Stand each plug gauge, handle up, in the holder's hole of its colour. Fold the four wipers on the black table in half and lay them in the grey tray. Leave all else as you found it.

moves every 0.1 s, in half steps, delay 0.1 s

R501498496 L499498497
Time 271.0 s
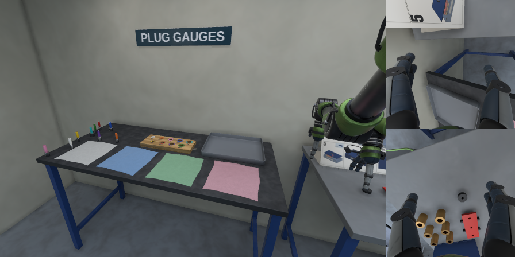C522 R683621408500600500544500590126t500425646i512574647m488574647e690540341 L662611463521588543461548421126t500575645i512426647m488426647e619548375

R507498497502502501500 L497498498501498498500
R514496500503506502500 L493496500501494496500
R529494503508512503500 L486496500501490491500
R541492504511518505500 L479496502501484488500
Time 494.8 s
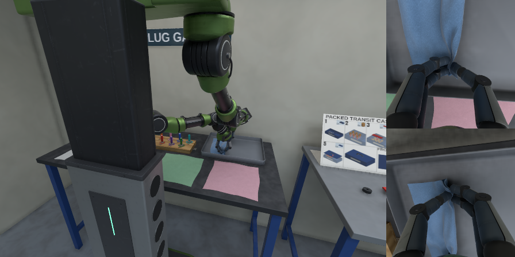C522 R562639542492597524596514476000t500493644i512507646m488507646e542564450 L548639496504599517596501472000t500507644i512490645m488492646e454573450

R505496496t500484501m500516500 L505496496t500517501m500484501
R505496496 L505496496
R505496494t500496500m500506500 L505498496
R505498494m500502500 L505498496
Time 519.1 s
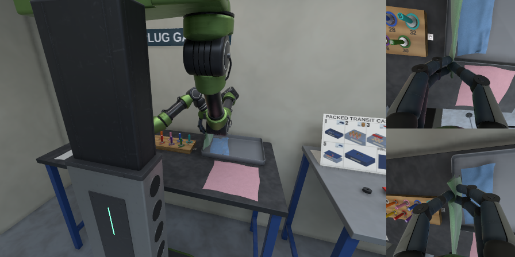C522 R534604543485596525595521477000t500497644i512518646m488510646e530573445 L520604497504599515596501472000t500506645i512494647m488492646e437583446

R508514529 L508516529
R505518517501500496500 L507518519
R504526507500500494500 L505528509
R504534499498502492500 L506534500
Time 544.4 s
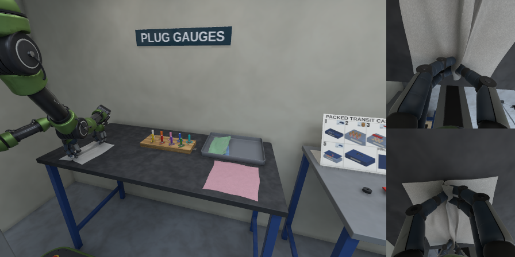C522 R339639528501600500596499472000t500488644i512503645m488501645e362577437 L321640482499600500596501472000t500514644i512501646m488499646e258593414

R498456499 L503456497
R495446497 L503448497
R495440497 L505442496
R496438499 L505436496
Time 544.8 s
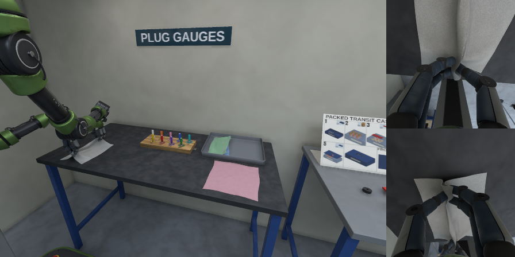C522 R339632528501600500596499472000t500488644i512503645m488501645e362577437 L321632481499600500596501472000t500514644i512501646m488499646e259593415

R496436499501500502500 L505436496
R496436499 L508436498i500504499
R498436499 L508436498
R501436498502500501500t500502499 L509436495
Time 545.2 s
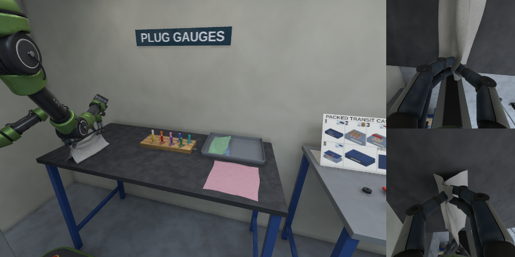C522 R338621528501600500596499472000t500488644i512503645m488501645e362577437 L322621481499600500596501472000t500514644i512501646m488499646e261593417

R506436498i500499500 L510436497502500499500t500496499i500504498m500503499
R510438497505500503500 L513438496
R514438498506500505500 L516438497502500499500
R520440496506500505500 L520440496502500499500
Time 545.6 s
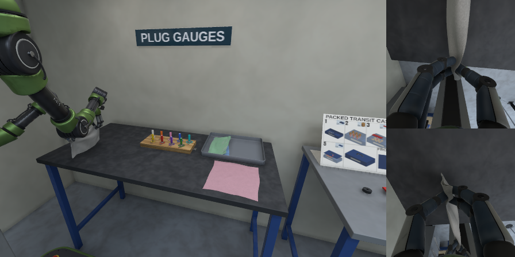C522 R338610528500600502596501472000t500488644i512503645m488501645e362576438 L324610481500600501596501472000t500514644i512501646m488500646e264592422

R526442495507500504500 L524444495504500499500
R531448493507500504500 L529448494
R535454492508500506500 L535452492504500499500
R539460491508500506500 L539460491
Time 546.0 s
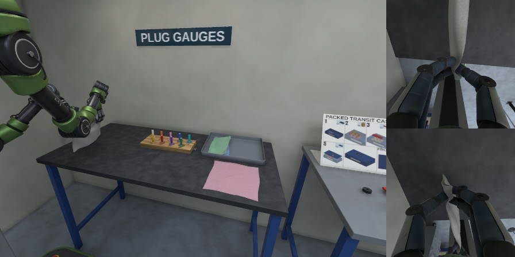C522 R343600528497600506596505472000t500488644i512503645m488501645e364576438 L328600481500600503596501472000t500514645i512501646m488500646e268592427

R539466491508500506500 L540466493504500499500
R535474492506498505500 L533474492
R529478492505498503500 L527478494
R521484494503500503500 L521484494501500498500
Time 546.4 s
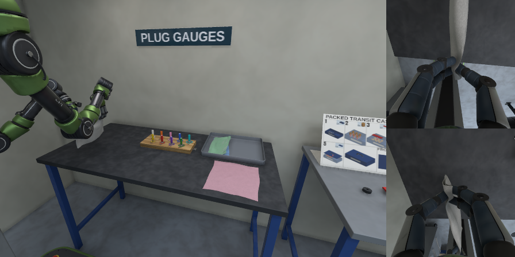C522 R349594526493599511596510473000t500488644i512503645m488501645e367577437 L335593480501600505596501472000t500514645i512501646m488500646e273591431

R515488494 L515488496
R509492495 L509492495
hold
hold
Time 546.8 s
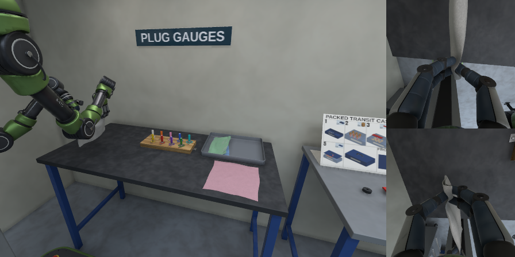C522 R353591526492599512596511473000t500488644i512503645m488501645e369577437 L338591479501600505596500472000t500514645i512501646m488500646e275590432

hold
hold
hold
L498500499
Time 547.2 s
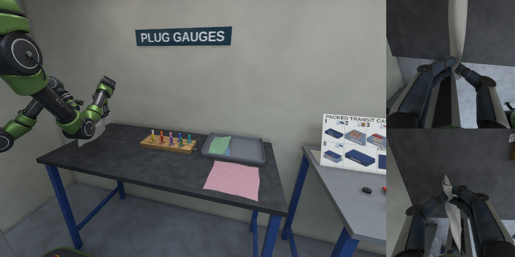C522 R353591526492599512596511473000t500488644i512503645m488501645e369577437 L339591479502600505596500472000t500514645i512501646m488500646e275590432

R498498499
hold
hold
hold
hold
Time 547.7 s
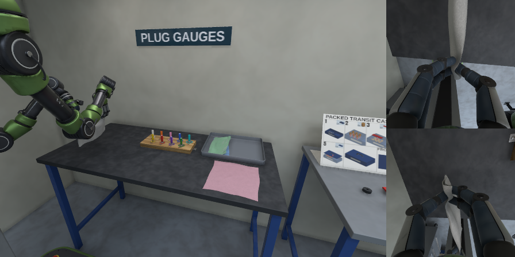C522 R353591526492599512596511473000t500488644i512503645m488501645e369577437 L338591479502600505596500472000t500514645i512501646m488500646e275590432

hold
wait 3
B500498500
B502493500
B503487500
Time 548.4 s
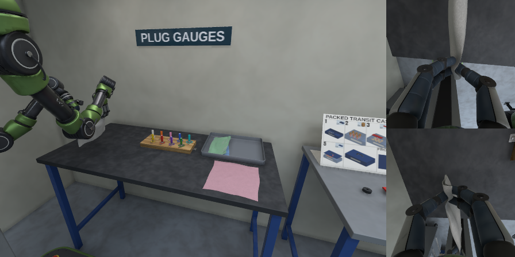C522 R353591526492599512596511473000t500488644i512503645m488501645e369577437 L338591479502600505596500472000t500514645i512501646m488500646e275590432

B504481500
B506476500
B507471500
B508465500
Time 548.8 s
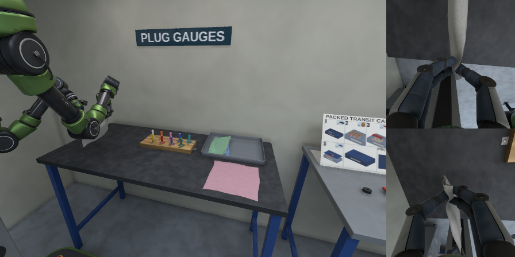C522 R360591525492599512596511473000t500488644i512503645m488501645e377577437 L346591479502600505596500472000t500514645i512501646m488500646e283590432

B509460500
B510456500
B511452500
B512448500
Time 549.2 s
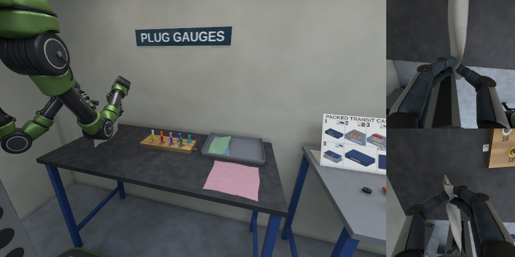C522 R378591524492599512596511473000t500488644i512503645m488501645e395577436 L364591478502600505596500472000t500514645i512501646m488500646e301590431

B513444500
B514441500
B515438500
B515435499
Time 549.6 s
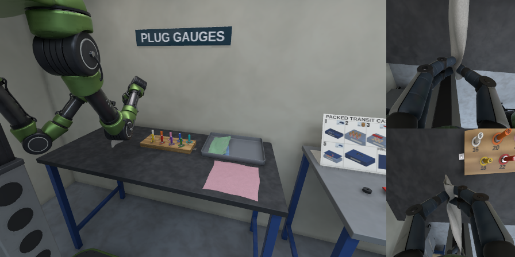C522 R403591523492599512596511473000t500488644i512503645m488501645e420577434 L389591476502600505596500472000t500514645i512501646m488500646e326590429

B516433499
L501498496 B516431500
B516430500
B516430500
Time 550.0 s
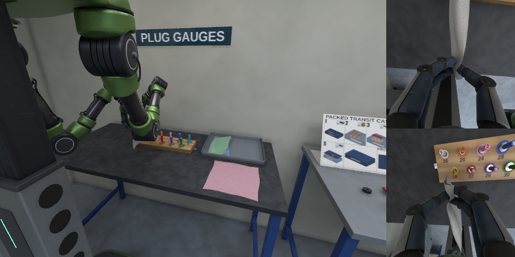C522 R434591521492599512596511473000t500488644i512503645m488501645e450577433 L419591475502600505596500472000t500514645i512501646m488500646e356590428

B516430500
B516430500
B516431500
B516432500
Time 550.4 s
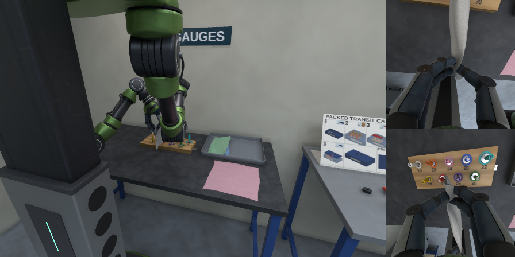C522 R466591519492599512596511473000t500488644i512503645m488501645e482577431 L451591472502600505596500472000t500514645i512501646m488500646e388590426

B516433500
R498500499502500499500 B515435499
B514438499
B514442500
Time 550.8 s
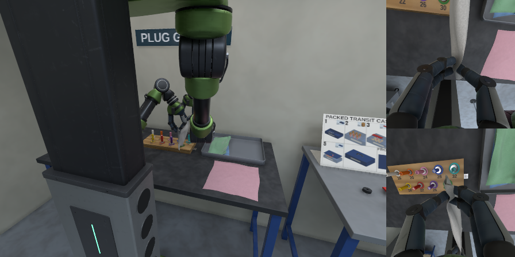C522 R496591518492599512595512473000t500488644i512503645m488501645e513577429 L482591471501600505596500472000t500514645i512501646m488500646e418590424

B513445500
B512448500
B511452500
B510457500
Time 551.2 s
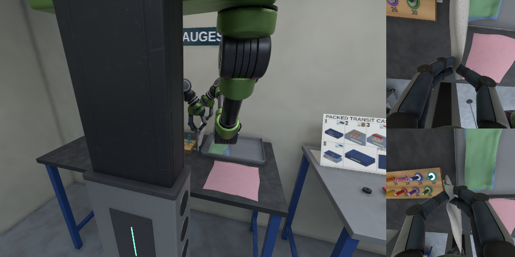C522 R522591516492599513595512473000t500488644i512503645m488501645e538577427 L508591469501600505596500472000t500514645i512501646m488500646e444590422

B509461500
B508466500
B507472500
B505477500
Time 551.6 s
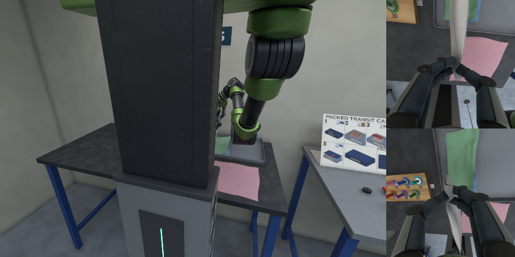C522 R540591515492599513595512473000t500488644i512503645m488501645e556577426 L526591468501600506596500472000t500514645i512501646m488500646e462590421

B504482500
B503488500
B502494500
hold
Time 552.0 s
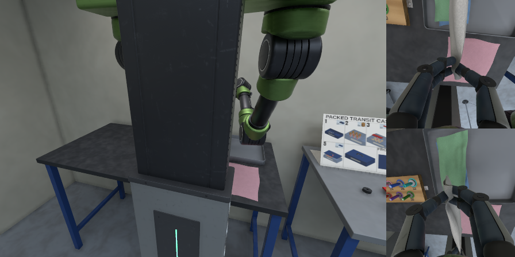C522 R548591514492599513595512473000t500488644i512503645m488501645e564577425 L534591468501600506596500472000t500514645i512501646m488500646e470590421

hold
hold
hold
R501498498
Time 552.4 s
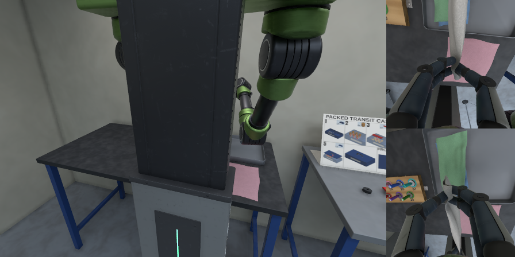C522 R548591515492599513596511473000t500488644i512503645m488501645e565577426 L534591468502600505596500472000t500514645i512501646m488500646e471590421

hold
hold
hold
hold
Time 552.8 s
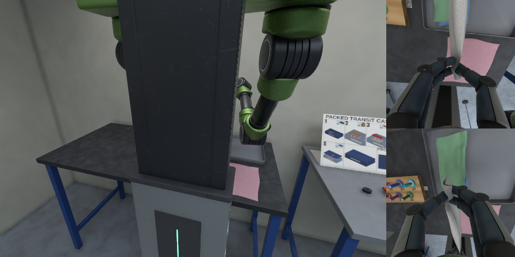C522 R549591515492599513596511473000t500488644i512503645m488501645e565577426 L534591468502600505596500472000t500514645i512501646m488500646e471590421

hold
hold
hold
hold
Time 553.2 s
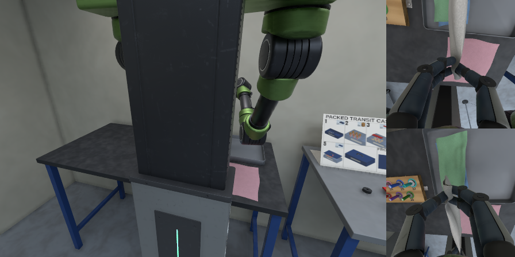C522 R548591515492599513596511473000t500488644i512503645m488501645e565577426 L534591468502600505596500472000t500514645i512501646m488500646e471590421

hold
R508500500 L508500500
R519502501 L519502501
R532504501502500501500 L532504503501500498500
R545506503505500503500 L543506504
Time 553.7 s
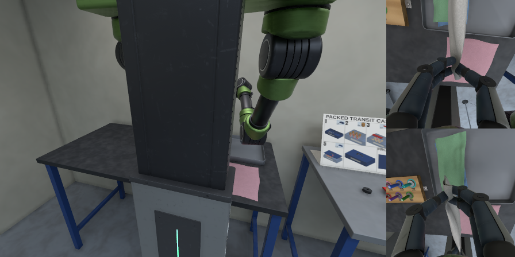C522 R550592515492599513596511473000t500488644i512503645m488501645e565577426 L535591468502600505596500472000t500514645i512501646m488500646e471590421

R558508506505500503500 L556508504503500497500
R571510506505500503500 L569510507503500497500
R582510509505498503500 L582512509505500494500
R593512510507498502500 L593512510505502494500
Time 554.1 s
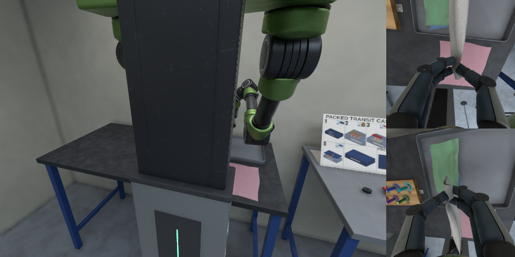C522 R559593516490598515595514473000t500488644i512503645m488501645e569577425 L545593469503600507596499472000t500514645i512501646m488500646e475589423

R599514510507500504500 L597514511505502494500
R601516510507500504500 L599514510505500494500
R601516510507500504500 L599514510504500493500
R601514510507498502500 L599514510504500493500
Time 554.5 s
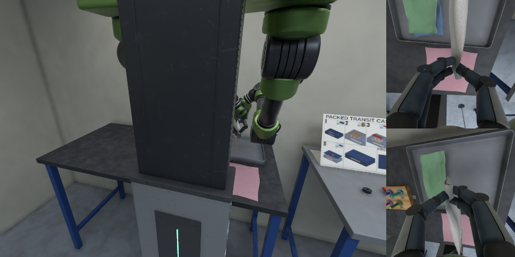C522 R576596518487597519595517474000t500488644i512503645m488501645e577576426 L562596472505599509596497471000t500514645i512501646m488500646e484586427

R599512510507498502500 L598514513504502493500
R599514510507500502500 L598516513504500493500
R598516513507500504500 L596518514505500494500
R594520514507500504500 L589520513505500494500
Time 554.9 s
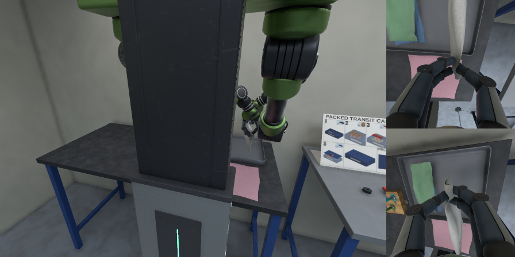C522 R595599521485596523595520476000t500488644i512503645m488501645e585572427 L580598474509599511596495471000t500514645i512501646m488500646e493581430

R579524514 L577524515505500494500
R565528514504500501500 L563528517
R544532516 L545534518
R530534516 L528534517
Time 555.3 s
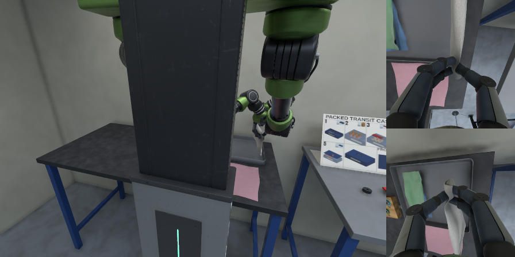C522 R610603524483595526594524477000t500488644i512503645m488501645e594567430 L596603477511599513595493471000t500514645i512501646m488500646e502576433

R517530514 L515532514501502498500
R509524510 L510524512
R504514505
L500506500
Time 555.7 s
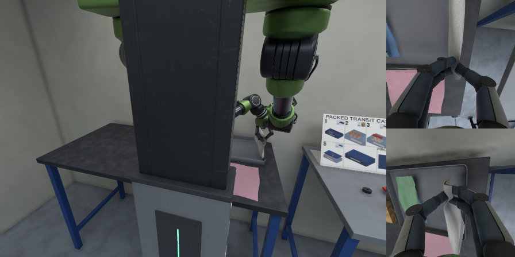C522 R615609527483595527594524477000t500488644i512503645m488501645e596563433 L600609480512598514595493470000t500514645i512501646m488500646e504574434

L498500499
hold
hold
hold
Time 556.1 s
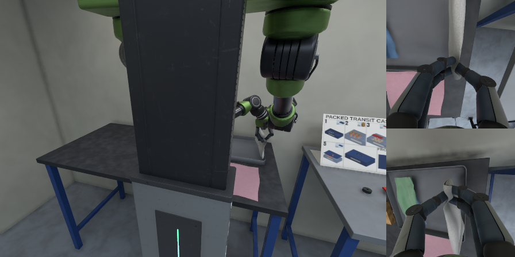C522 R615610527483595527594523477000t500488644i512503645m488501645e597563433 L601610480512598514595492470000t500514645i512501646m488500646e504574434

hold
R496496499
L498496499
hold
hold
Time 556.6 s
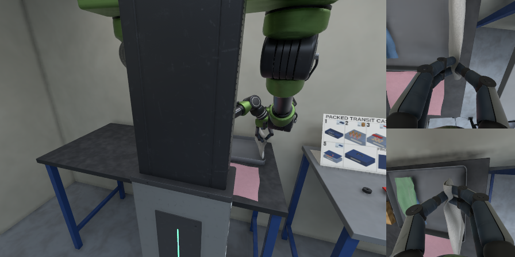C522 R615610527483595527594523477000t500488644i512503645m488501645e597563433 L600610480512598514595492470000t500514645i512501646m488500646e504574434

hold
R498500499 L494500500
R499502496499500498500 L492504500
R501506496498502494500 L486508502
R503508495497502490500 L484510503501498502500
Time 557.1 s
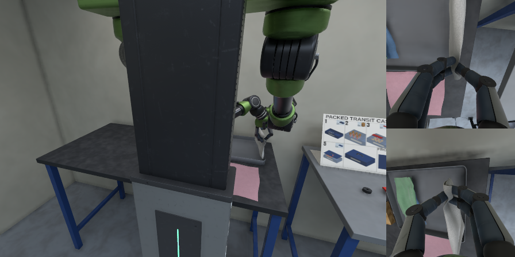C522 R615610527484595527595523477000t500488644i512503645m488501645e597563433 L600610481512598514595492470000t500514645i512501646m488500646e504574434

R503514495497502488500 L480514504
R501518496499502488500 L478518504
R495524497499502488500 L476524505501500502500
R487528500497502490500 L478528504
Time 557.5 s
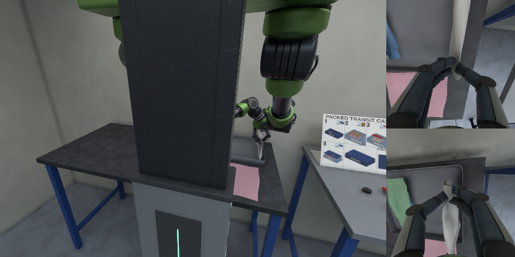C522 R616614526490596526596516475000t500488644i512503645m488501645e595564433 L597613482511598514595493471000t500514645i512501646m488500646e502575434

R478528502498502492500 L478530502
R471526507498502494500 L478528504
R467522508 L476524505
R465520510499502496500 L474522505
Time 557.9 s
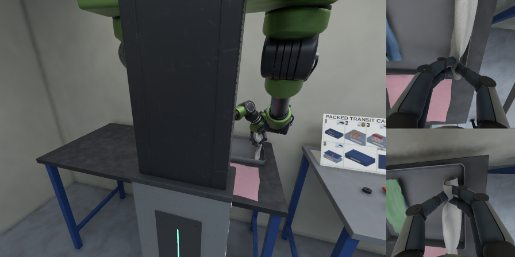C522 R613619527495597524596512474000t500488644i512503645m488501645e592566432 L593619483510598514595494471000t500514645i512501646m488500646e499577433

R465522508 L474522505
R465522508499500496500 L474522505
R465524508 L474524505
R465524508501500498500 L474524504501500502500
